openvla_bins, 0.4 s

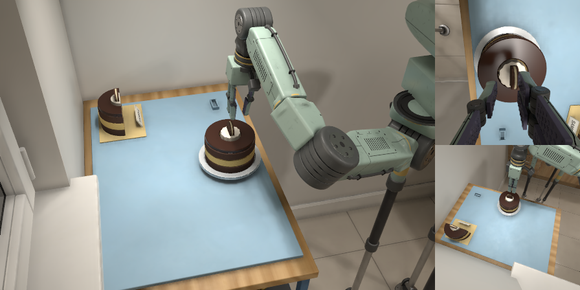R 56 -94 1225, -10 73 68, -97 8 -23, 26. Base. Camera 943, 0 -75 -66

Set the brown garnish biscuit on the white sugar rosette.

165 122 109 140 100 160 128 128 128 128
